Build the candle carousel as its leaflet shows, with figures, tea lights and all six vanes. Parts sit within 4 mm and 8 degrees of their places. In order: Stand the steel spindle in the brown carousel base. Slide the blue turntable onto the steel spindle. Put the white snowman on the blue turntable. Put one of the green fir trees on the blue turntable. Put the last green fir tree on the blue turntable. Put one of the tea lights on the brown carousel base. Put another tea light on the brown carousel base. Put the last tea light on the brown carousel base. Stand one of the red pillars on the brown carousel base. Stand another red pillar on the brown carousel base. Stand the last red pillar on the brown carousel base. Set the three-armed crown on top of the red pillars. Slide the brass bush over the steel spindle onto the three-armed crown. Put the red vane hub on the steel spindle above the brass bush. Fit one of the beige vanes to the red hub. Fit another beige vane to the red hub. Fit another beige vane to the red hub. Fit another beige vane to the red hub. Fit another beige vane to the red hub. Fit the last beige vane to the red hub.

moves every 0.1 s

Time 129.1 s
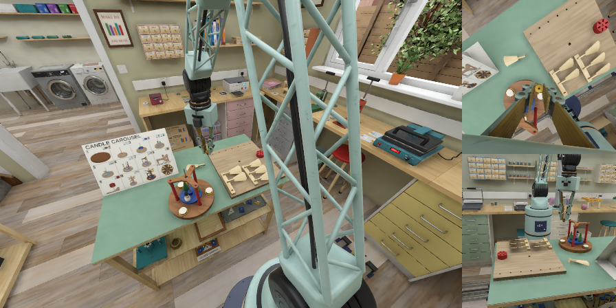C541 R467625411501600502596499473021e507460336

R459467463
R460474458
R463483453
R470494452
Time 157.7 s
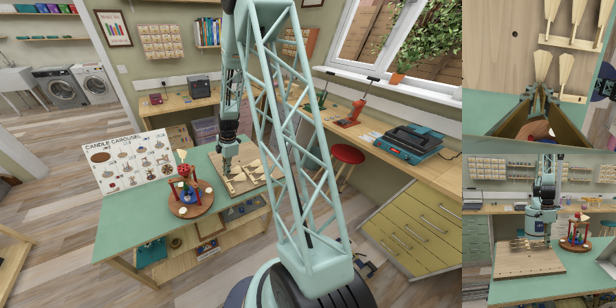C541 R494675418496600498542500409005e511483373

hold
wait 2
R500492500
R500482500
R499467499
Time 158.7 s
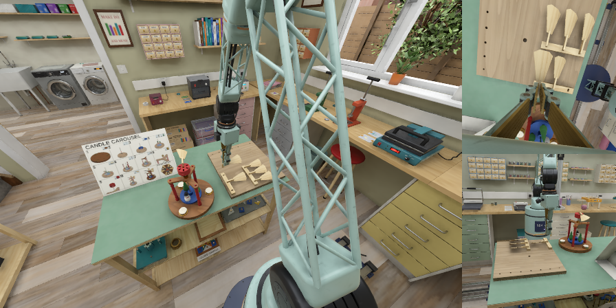C541 R493650416496600500550502414005e515467353

R488447489500468497500
R486460486501463497500
R485472485501461498500
R485482486501460498500
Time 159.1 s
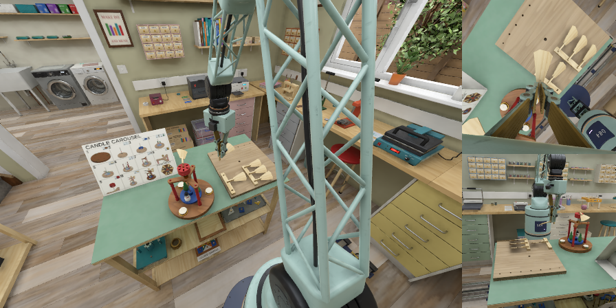C541 R487631411500600502587501450005e515458337

R485486486501460499500
R485488485502460499500
R484488485502460500500
R484488485502460501500
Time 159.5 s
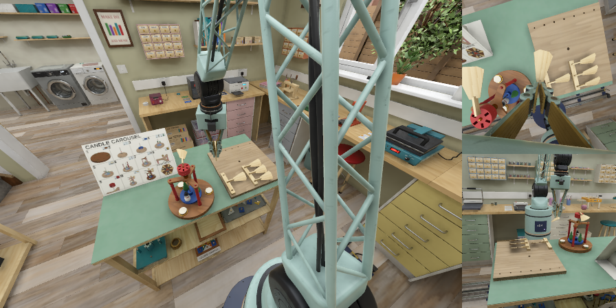C541 R481626405501600506600499508005e514454328

R485489486502461501500
R486488486501461502500
R486488486501462502500
R486489487501463502500
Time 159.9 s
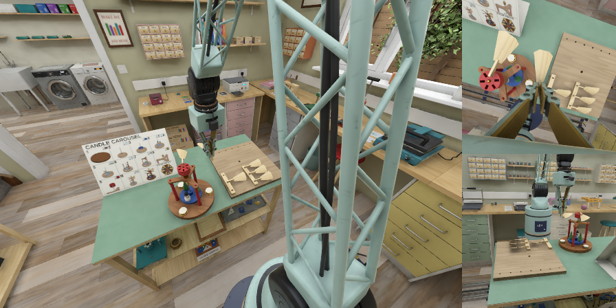C541 R474621399496600508578498562005e515451319

R486490486501463503500
R486490487500464503500
R487489487500465503500
R487489487499465503500
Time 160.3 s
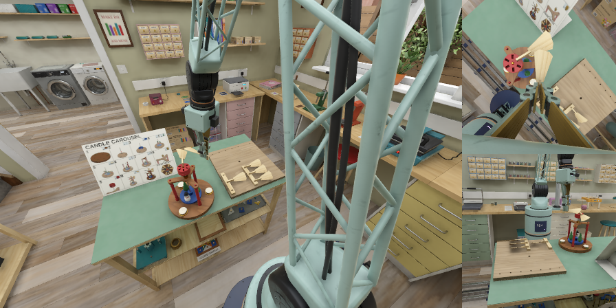C541 R468616393489599506535498593005e517449314

R487489487499464503500
R486489487499463503500
R485489486499463503500
R486489486498462503500
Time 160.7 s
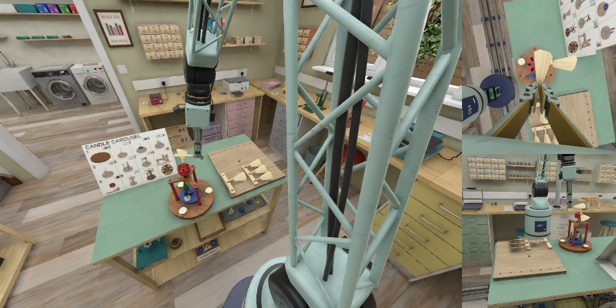C541 R462611387485599499482499598005e517448312

R486489486497461503500
R485489485497460503500
R485489485497460503500
R485488485496460502500
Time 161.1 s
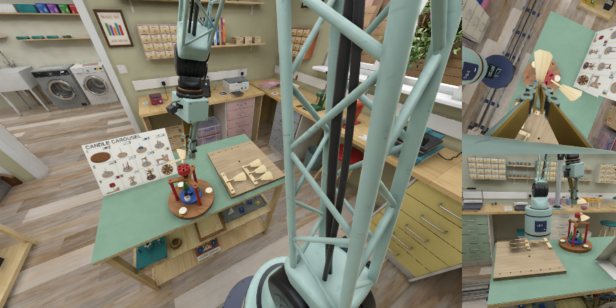C541 R456606381486598488430499571005e515449312

R485488486496460502500
R485491486496460501500
R488498486496461500500
R489507488496461500500
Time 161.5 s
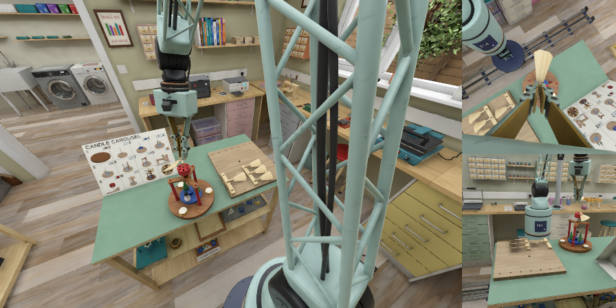C541 R450602375496597478402500519005e509451315

R492520492496465500500
R495529496497471500500
R498527499498481500500
R500517499499489500500
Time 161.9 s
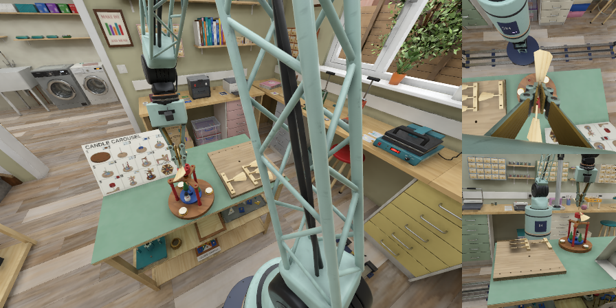C541 R448612372507596473403501476005e498456323

R500507500500495501500
R500502500
hold
hold
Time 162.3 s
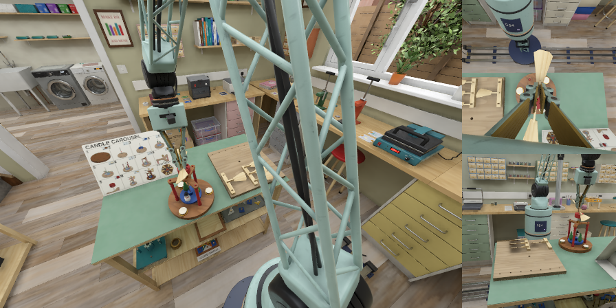C541 R448614372507596474404500472005e497457324

R500501502501500500500
R500502504
R500504503
R500504502
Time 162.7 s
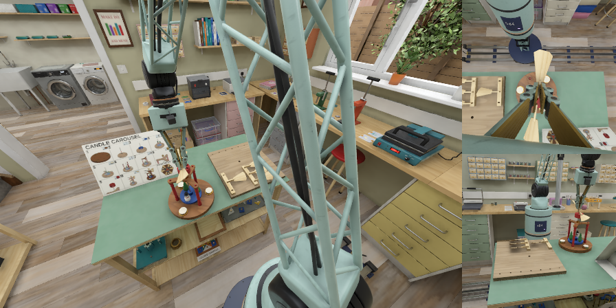C541 R448615373507596474404500472005e497457324

R500504501501500500500
R500504500504500501500
R500505498510500503500
R501504495514500504500
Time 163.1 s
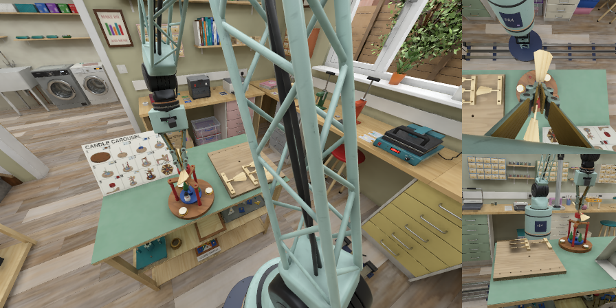C541 R448617373506598480404500472005e498456322

R501502495511500503500
hold
hold
R500499500499500500500
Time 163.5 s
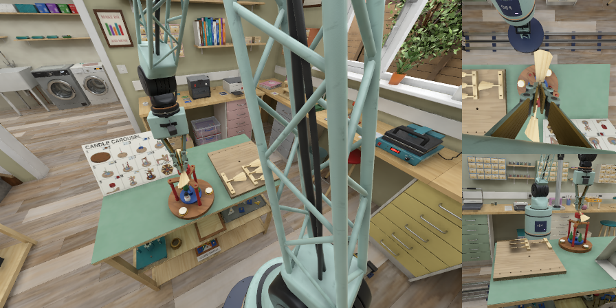C541 R448618372504599490404500472005e501453315

R500500500501500501500
R501504498507500502500
R502508496512500503500
R502508495512500504500
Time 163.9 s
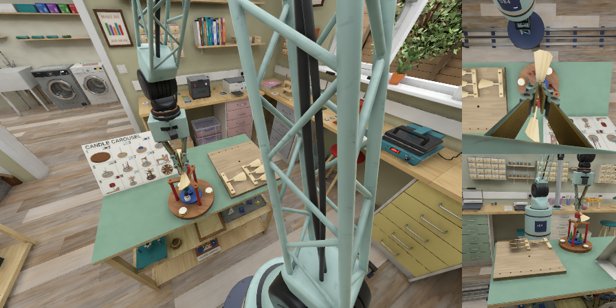C541 R448619372502600495404500472005e502451311

R501506497508500503500
R500504498
hold
hold
